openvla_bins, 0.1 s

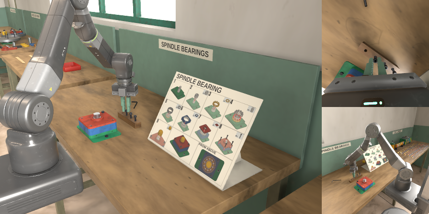R -161 9 1396, 2 93 37, 97 7 -21, 12. Base. Camera 576, -2 -93 -37

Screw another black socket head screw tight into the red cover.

128 122 125 128 128 128 0 128 128 128
